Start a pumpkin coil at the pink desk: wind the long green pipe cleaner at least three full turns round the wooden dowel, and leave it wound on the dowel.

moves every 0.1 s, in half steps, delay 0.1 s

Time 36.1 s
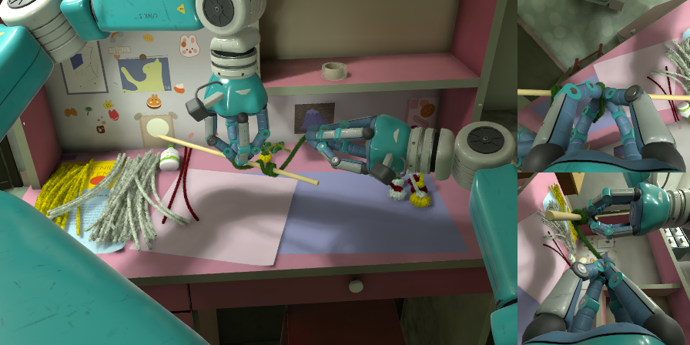C531 R522584410407508537524437574000t500496623i505500627m500510629r494500628e567602322 L494590410500600500404500472001t500505620i509500620m500491620r489500621e426547431

R482482462494520485500e540478448 L513508525
R481496460497524490500e540488439 L513498525
R480506463500528496500 L513490525
R482516467506530503500 L512484521
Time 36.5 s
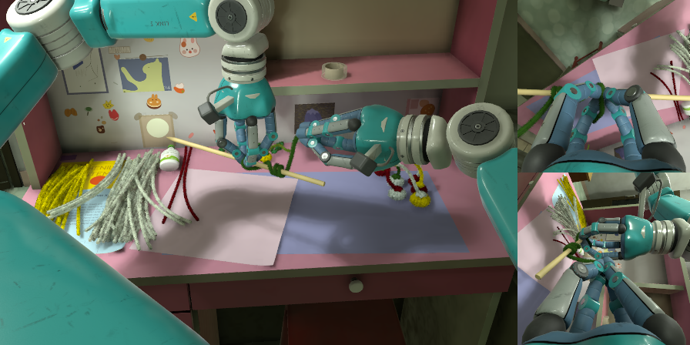C531 R518581402416520551529438573000t500496623i505500627m500510629r494500628e577598308 L497592416500600499404500472001t500505620i509500620m500491620r489500621e428549432

R485524472510528510500 L509476516
R488528479515524519500 L505472509
R493530488518518524500 L502472504
R499532498520510528500 L499474498
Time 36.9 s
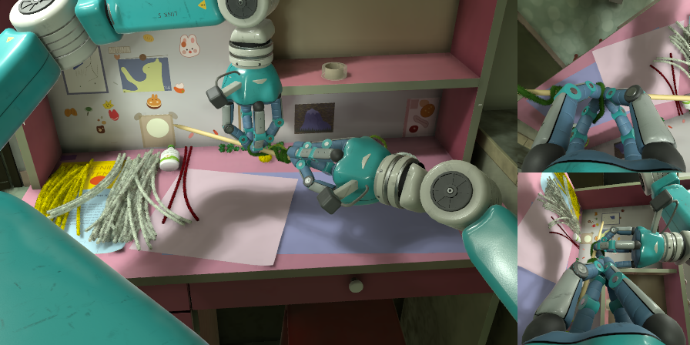C531 R515586397427507568549436559000t500496623i505500627m500510629r494500628e579608297 L499588419500600499404500472001t500505620i509500620m500491620r489500621e429548431

R503528505523502529500 L497476495502500499500
R507524512523492529500 L493480492
R509520516521484525500 L492484489
R508512514518482520500 L493488488
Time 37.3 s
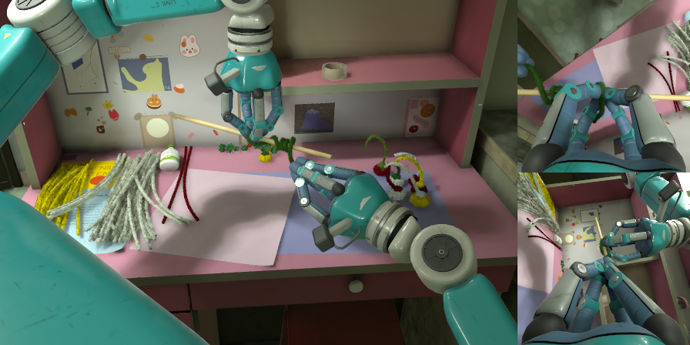C531 R516591398428484567561439551000t500496623i505500627m500510629r494500628e569627297 L499584418500600500404500472001t500505620i509500620m500491620r489500621e429546430

R506506511513482516500 L493492488
R505502509508486510500 L494494489
R502500508505490504500 L496496493
R500498504504494503500
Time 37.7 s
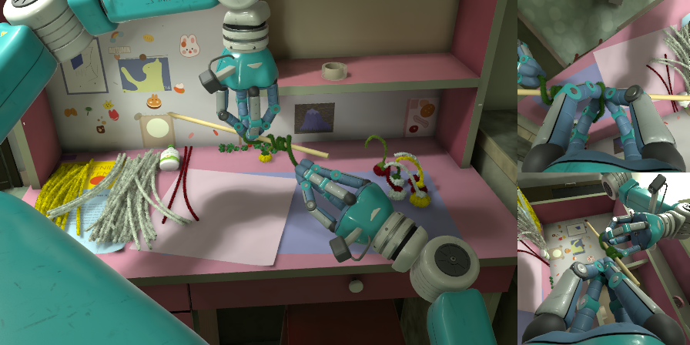C531 R518594401423469556562442553000t500496623i505500627m500510629r494500628e558636304 L498583416500600500404500472001t500505620i509500620m500491620r489500621e428545430

R500496500
R499496498
hold
hold
R500498504502494499500
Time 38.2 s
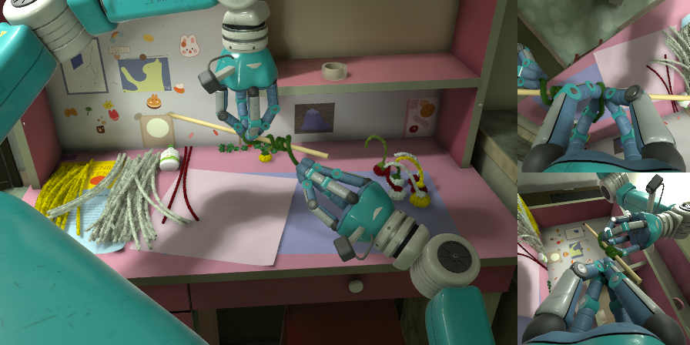C531 R518594401422467553561442553000t500496623i505500627m500510629r494500628e557637306 L498583416500600500404500472001t500505620i509500620m500491620r489500621e428545430

R505500513502484499500
R510498522504476498500
R514492529504470495500
R512484530501468490500
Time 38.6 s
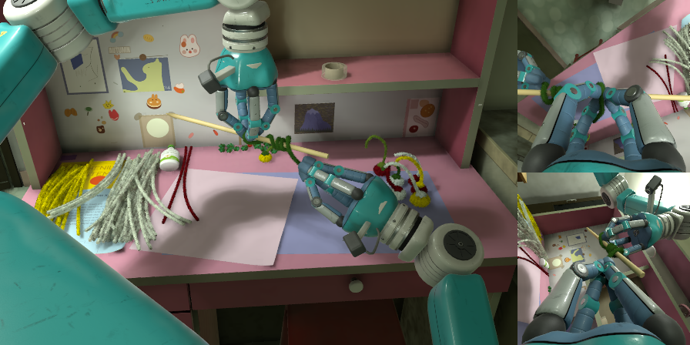C531 R519594404417467544555440559000t500496623i505500627m500510629r494500628e556633312 L498583416500600500404500472001t500505620i509500620m500491620r489500621e428545430

R510478526499470485500
R509474520496474480500
R506470515493478474500
R503468510491482471500
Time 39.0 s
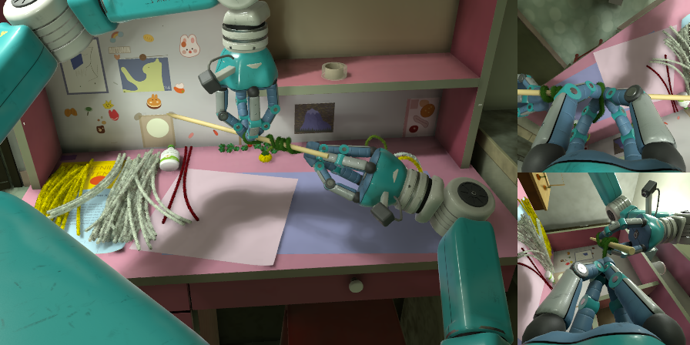C531 R522591409406476524534436569000t500496623i505500627m500510629r494500628e555616328 L498583416500600500404500472001t500505620i509500620m500491620r489500621e428545430

R500468504491488471500
R500470500490494474500
R497474499491500475500
R497482499495502482500e512468500
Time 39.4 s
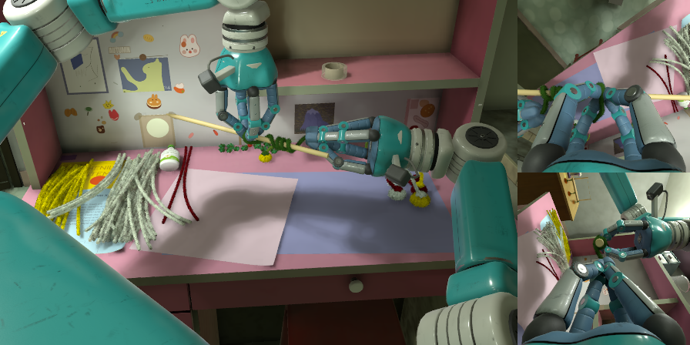C531 R522585411401497515513436576000t500496623i505500627m500510629r494500628e556600334 L498583416500600500404500472001t500505620i509500620m500491620r489500621e428545430

R499490498498500492500e506480499
R499494498499500498500
R499498498
R499498498
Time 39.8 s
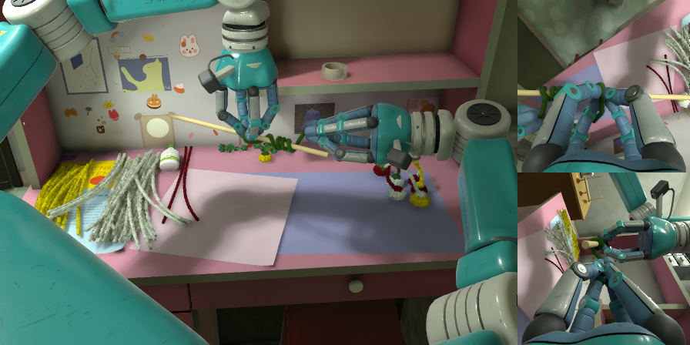C531 R522583411401506515508438578000t500496623i505500627m500510629r494500628e557595334 L498583416500600500404500472001t500505620i509500620m500491620r489500621e428545430

Rt500514491i472500483m500466481r529500483
Rt500501496i489500492m500487493r512500492
Rt500487500i510500497m500504494r491500497
Rt500486500i514500496m500509494r490500495
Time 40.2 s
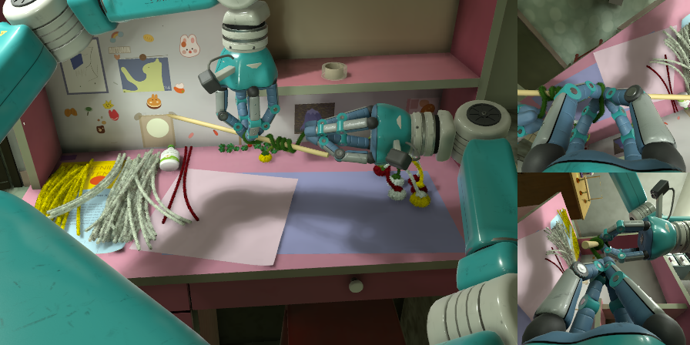C531 R522583411401506515508438578001t500496623i505500628m500510629r494500628e557595334 L498583416500600500404500472001t500505620i509500620m500491620r489500621e428545430

Rt500486501i518500495m500511492r481500496
Rt500493501i513500498r485500496
Ri505500499m500505499r493500499
Ri500500501m500501501r500500501
